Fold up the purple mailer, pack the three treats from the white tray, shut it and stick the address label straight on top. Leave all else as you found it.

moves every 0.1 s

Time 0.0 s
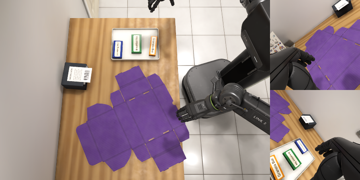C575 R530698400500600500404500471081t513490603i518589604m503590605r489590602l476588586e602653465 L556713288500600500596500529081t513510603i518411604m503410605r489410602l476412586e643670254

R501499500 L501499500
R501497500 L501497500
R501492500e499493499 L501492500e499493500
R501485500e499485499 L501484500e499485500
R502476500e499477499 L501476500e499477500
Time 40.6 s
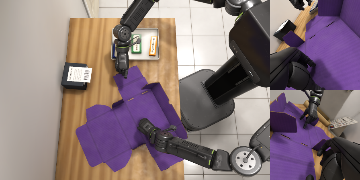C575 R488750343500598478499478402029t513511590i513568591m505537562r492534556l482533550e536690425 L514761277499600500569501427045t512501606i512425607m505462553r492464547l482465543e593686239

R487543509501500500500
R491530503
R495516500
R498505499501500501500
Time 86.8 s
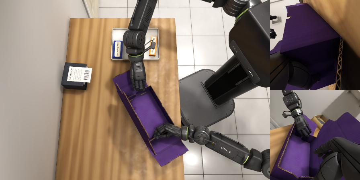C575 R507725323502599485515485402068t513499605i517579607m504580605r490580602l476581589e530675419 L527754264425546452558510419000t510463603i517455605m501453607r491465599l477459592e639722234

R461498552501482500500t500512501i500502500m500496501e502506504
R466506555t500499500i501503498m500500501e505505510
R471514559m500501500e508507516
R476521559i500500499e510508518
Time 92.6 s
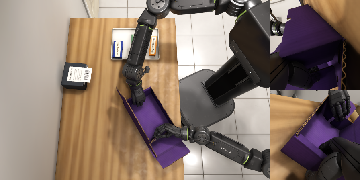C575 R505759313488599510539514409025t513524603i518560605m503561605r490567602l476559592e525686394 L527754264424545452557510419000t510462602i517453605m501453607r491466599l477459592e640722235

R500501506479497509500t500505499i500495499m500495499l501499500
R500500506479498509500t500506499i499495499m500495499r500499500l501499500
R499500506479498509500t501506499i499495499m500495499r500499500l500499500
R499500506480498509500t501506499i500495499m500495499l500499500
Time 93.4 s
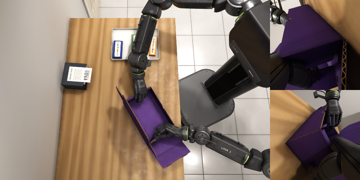C575 R505759315472592473544487411007t514535601i518553605m503555605r490564602l477559592e530694410 L527754264424545452557510419000t510462602i517453605m501453607r491465599l477459592e640722235

Rt501507498i500492498m500494498r500498500
Rt501508497i499491497m500493498r500498500
Rt501509496m500492498r500498500
Rt501511496i499490497r500498500
R499500501498501503500t501512495i500489497m501492497r500497500l500498500 Lt507473484i500518491m503513493r499495503
R499500500496501509500t502513494i500488496m501491496 Lt505479489i500515493m503511494
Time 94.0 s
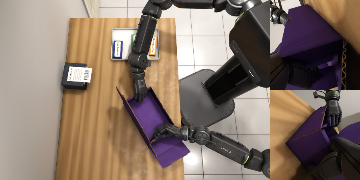C575 R505759315472592472544487411005t514536601i517553605m503554606r490560602l477559592e530694410 L527754264424545452557510419000t510462602i516453605m501453607r491465599l477459592e640722235

R498501499493501514500t501510496i500489497m501491497r500498500 Lt505482492i500513495m502510495
R498501498492501517500t501508497i499491497m500492497r500498500e501496507 Lt504485493i500512495m501509495
R498503498493501515500t500506498i499492498 Lt504487495i499510496m501508496
R498506498495501511500t498506498i499494498m499494498 Lt504488495
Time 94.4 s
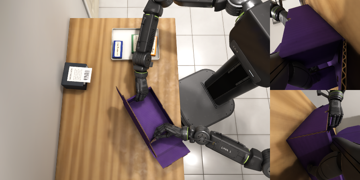C575 R504758314458585467545487412006t516534602i518551605m504553606r490558602l477558592e531693412 L527754264424545452557510419000t510463603i517453606m502452607r491465599l477459592e639722235

R498510498t497506497i499495498r500499500 Lt504489496i500509497
R497512499499501504500t497507497i499497499m500497499l500499500 Lt504490496m501508496
R497513499t499506498i500497499m500496499 L498507499i499508497m501507496
Rt499506498r500499500 L497505498t503491496
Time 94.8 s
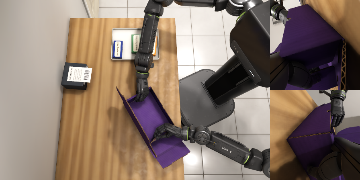C575 R504758314454582466544488411006t515532603i517550604m503552605r490557602l477556592e530692412 L528754264424545452558510419000t511463603i518453606m503452607r491465600l477459592e639722235

Rm500497499l500499500 L496503496
Rm500496499 L495501495t503491497m500507497
L494500494i499507497
Rl500499500 Lt502491497
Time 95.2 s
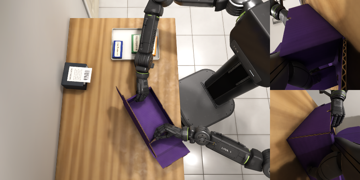C575 R504759314455583467544488411006t515532603i518550604m503551605r490556602l477556592e530692411 L527753263424544452557510419000t511464603i518453605m504453607r491465600l477459592e639722235

hold
Li500507498
Rt500504499i500499500m500499499
Rt500501500i500501500m500501500
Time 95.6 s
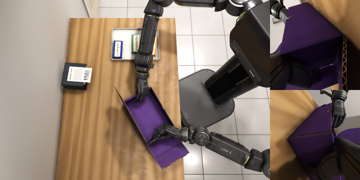C575 R504759313454583467544489411006t514531603i518550604m503551605r490556602l477555592e530692411 L527753262424543452557510419000t511463603i518453606m503452607r490464600l477459592e639722235

Rt500499500r500501500l500502500
Rt500498500i500502500m500502500r500502500l500503500
Rt500498500i500503500m500502500r500503500l500504500
Rt500497500i500503500m500503500r500504500l500504500 Lt501492497r499498501
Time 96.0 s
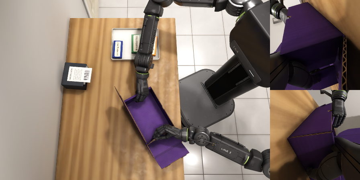C575 R504759313454582467544488411011t514529603i518552604m503553605r490558602l477558592e530692411 L527753262424543452557510419000t511463603i518453606m503452607r490464600l477459592e639722235

Rt500497500m500503500r500502500
Rr500499500
Rt500497501i500502501m500503500
Rt499496501i500503501
Rt499496501i500503501
Ri500502500
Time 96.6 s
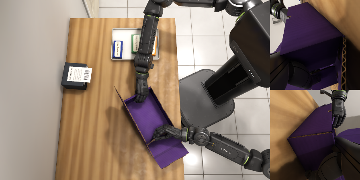C575 R504759313454582467544488411022t513523604i518556605m503557605r490558602l477560592e530692411 L526753262424544452557510419000t511464603i518453606m503452607r490464600l477459592e639722235

Rt500498500
Ri500501500
Rt500499500
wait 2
L499501500500499499500t501496498i500503499m500503498r500499500
L499501500501499497500t500499500i500501500m500501500r500499500
L499500500501499496500t500501500i500499500m500499500l500499500
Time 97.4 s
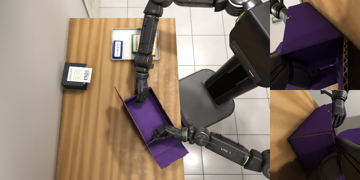C575 R504759313454583467544488411024t513521604i518557605m503557605r490558602l477560592e530692411 L526753262425544452558510419000t511465603i518453606m503452607r490464600l477459592e639722234

L499499500502498496500t500501500i500498500m500498500r500498501l500498500
L499498500502498496500t500502500i500498500m500498500r499497501l500497500
L499496501502498496500t500503500i500497500m500497500r499496501l500496500
L500487502505499491500t501511501i500492500m500492499r498482503l500488500
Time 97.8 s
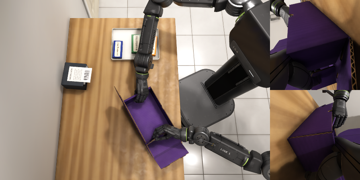C575 R504759313455583467544488411024t513521604i518557605m503557605r490558602l477560592e530692411 L527752262428549451560509420006t510467604i518450606m503449607r490462600l477455592e637720233

L501478502508500486500t502513500i500490499m500491498r499474502l500484500
L503472502511500481500t502511500r500478501l500487500
L504469503512500479500t501501500i499502499m500503498r501484500l500496500e479450477
L505468503512501478500t500503500i499501499m500503498r502481500l500496500
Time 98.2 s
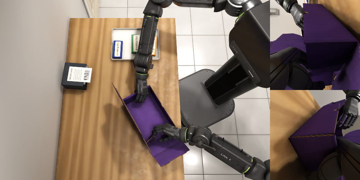C575 R503760313454583467544489411024t513521604i518557605m503557605r490558602l477560592e530692411 L527744263440568458562506422027t512478604i518439606m503437607r490448599l477442592e632708226

L505468502513502479500t500508500i499496499m500498497r502478501l500491500
L505467500515503480500t500515501i499488499m501491498r502472500l500485500
L505467499517503482500t500518500i499483498m501487497r502467498l500486499
L505466497517503483500t500517500i499482498m501487497r502465496l500488498
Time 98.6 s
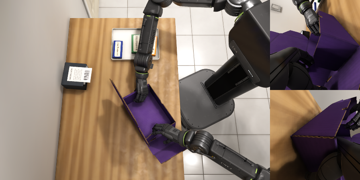C575 R503760314454581465545487412024t513521604i517557605m503557605r490558602l477560592e531693412 L529736263454583469561505421053t512490605i517424605m504423605r492434599l477428592e627694222

Ri501501501 L506467496518504483500i500487499m500491498r501467495
L508469492518504483500i500496500m499497500r499485498l500495498
Ri501503501 L510473488519504483500i501505502m499502502r497505504l500497499
Ri502503501 L514478480519503483500i501508502m499505502r497512506
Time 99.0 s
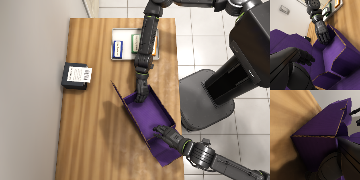C575 R503760313453581466545488411023t513521604i517556605m503557605r490558602l477560592e530693411 L533725260473596491559510420072t512501604i517416605m503417604r491408598l477421590e626687220

Ri502504501 L520483471518502484500r498511505
L525490462517501485500r500509503
Ri501504501 L530498457515501487500
Ri501504502 L533508453510500491500
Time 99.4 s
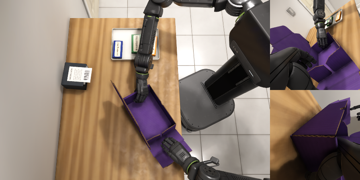C575 R503760313453581466544488411023t513521604i518556605m503557605r490558602l477560592e530692411 L542722248488599510560515421069t512501604i518420606m503420605r490419602l477419590e631686219

L536516452e530499495
Ri501505502 L537522451
L536527452
Ri501506501 L530535460
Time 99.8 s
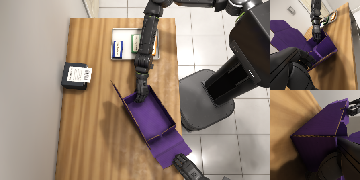C575 R503760313453581466544488411023t513521604i518556605m503557605r490558602l477560592e530692411 L554729232490599513561516422069t512502604i518420606m503420605r490419602l477419590e641686218

L522542471
Ri501507501 L512548484
L506548493
Ri502508501 L502535499m501500500
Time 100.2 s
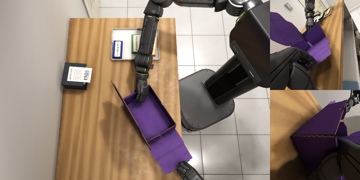C575 R503760313453581466544489411023t513521604i518556605m503557605r490558602l477560592e530692411 L558744226491599513561516422069t512502604i518420606m503420605r490419602l477419590e644690218

L500519502
hold
Ri501508501
L499500501
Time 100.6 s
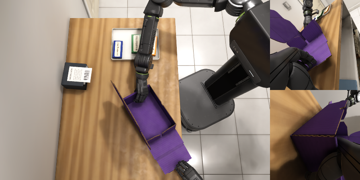C575 R503760313453581466544489411024t513521604i518557605m503557605r490558602l477560592e530692411 L558747227491599512561515422069t512502604i518420606m504420605r490419602l477419590e644692219

Ri501508502
hold
Ri501508502 Lm499501500
R501506499501499501500 Lm499500500
R502506498502499501500
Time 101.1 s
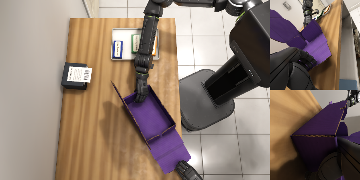C575 R503760313453581467544489411024t513521604i518557605m503557605r490558602l477560592e530692411 L558747227491599512561515422069t512502604i518420606m503420605r490419602l477419590e643692219

R502506497503499502500i501509502e500506495
R503506496503500502500e501509496 L500500500
R503506496503500502500e501510496 L501500498e500497499
R503506496503500502500i502511502 L503501495
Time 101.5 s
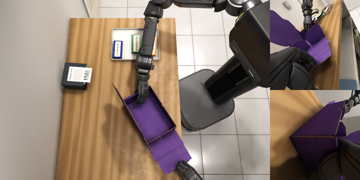C575 R504760312451582470544494411023t513521604i517555605m503557605r490558602l477560592e530693410 L558747226491599512561515422069t512502604i518420606m503420605r490419602l477419590e644692219

R503506496503499502500 L504502493
R503506496503499502500i502512501 L505502491
Ri502512501 L505502492
L504501493
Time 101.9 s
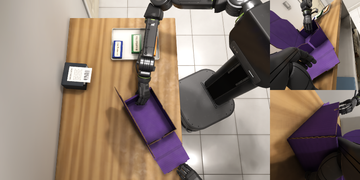C575 R504760311450582473545498411027t513521604i518563606m503557605r490558602l477560592e530695409 L560748223491599512561515422069t512502604i518420606m503420605r490419602l477419590e644691219

Ri501506500 L503500496
Ri501503500 L501500498
Ri500502500
Ri501500500
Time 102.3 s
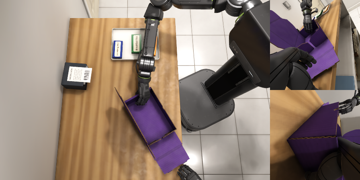C575 R505760311450582473545498411027t513521604i518564606m503557605r490558602l477560592e530695409 L561748222491599512561515422069t512502604i518420606m503420605r490419602l477419590e645691219

Rt500504499i500497499m500499499r499496500l500495500
Rt500508498i499493498m500498499
Rt501512497i499491498m500497499
L500499502
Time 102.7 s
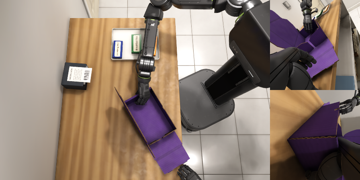C575 R504760311450582473545498411019t513524604i517557604m503555604r489554602l477556592e530694409 L561748222491599512561515422069t512502604i518420606m503420605r490419602l477419590e644691219

Rt500497501i500500501m500502501r500504500l500504500 L499499503
L499499503
Rt500495501
L500499502
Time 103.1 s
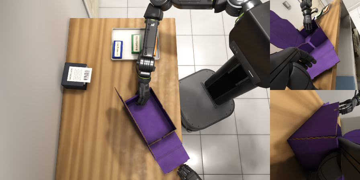C575 R505760311450582473545498411025t512521605i517558605m503557605r489558602l477559592e530694409 L561748222491599512561515422069t512502604i518420606m503420605r490419602l477419590e644691219

Rt500498500
hold
hold
hold
Lt500501500i498498500m500509498r500504500
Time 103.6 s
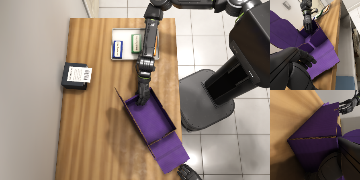C575 R505760311450582473545498411026t512519605i517558605m503558605r489558602l477560592e530694409 L561748223491599512561515422069t512502604i518420606m503420605r490419602l477419590e645691219

Rt500501500 Lt500504500i497495499m501526490r500521496l501512503
Lt501507499i496492498m502540471r501540479l504536497
Rt501501500 Lt500508499i496493498m502532464r501541459l506548477
Rt501501500 Lm501517471r500525460l504534460
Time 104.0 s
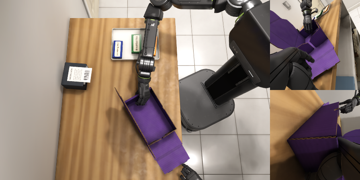C575 R505760311450582473545498411025t512520605i517558605m503558605r489558602l477560592e530694409 L561748223491599512561515422059t513508604i514413604m504459580r491458583l481454587e645691219

Li499498500r501508474l502514466
Rt500501500 Lm500502494l500500481
Rt500501500 Lm500501496r501500496l500500496
Rt500501500 L497500502500499500500t501496501i500509500r500500498l500499497
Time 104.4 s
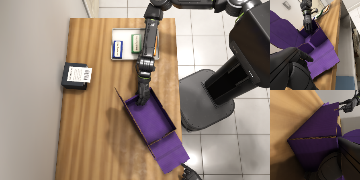C575 R505760311450582473545498411025t513521605i517558605m503558605r489558602l477560592e530694409 L561748223491599512561515422061t512511603i513411604m505463564r492466557l482468552e645691219

Rt500501500 L492501505501495501500t501491501i500512497
L487502507502491503500t501489496i500511494
L484503509503488504500t500487490i500510488
Rt499501500 L482504509504487504500t500488487i500504494
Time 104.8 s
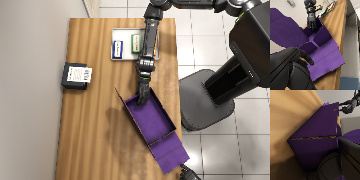C575 R505760311450582473545498411024t513521605i517558605m503558605r489558602l477560592e530694409 L557749224488598513566518427041t513498601i513426598m505464563r492466555l482467551e645692219

L482504509504487504500t500494492i500504494
L482504509503487504500t500496495i500503497
L483504509503486504500t499498500i500504498m500500499l500500499
L484505509503487503500t500501500i500500499
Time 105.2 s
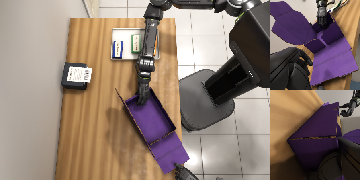C575 R505760311450582473545498411024t512522605i517558605m503558605r489558602l477560592e530694409 L551750227482597515575524439031t513491592i513431592m505464563r492466555l482467550e644694219

Rt500499500 L486508509502489503500t499500500i500500499
L489511507502492502500t500497499i500503499r500500499
L493513506t500500499i500500499r499500500
L495514505t500498499i500501500r499500500
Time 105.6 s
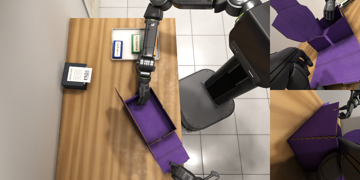C575 R505760311450582473545498411025t512521605i517558605m503558605r489558602l477560592e530694409 L547754229478596515581527448029t513490592i513433591m505464562r492466555l482467550e644696220

L497515504t500500499i500499500r500500501
Rt501501500 L498514504t500500499
L499509503
hold
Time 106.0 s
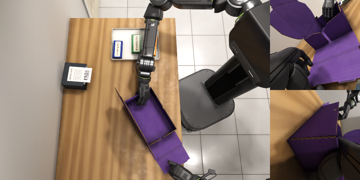C575 R505760311450582473545498411025t512521605i517558605m503558605r489558602l477560592e530694409 L546758230477596516581528448029t513490591i513432591m505464562r492466556l482467550e642699221

hold
L500500501
hold
L500500501
L500504503
L501509505e498501501
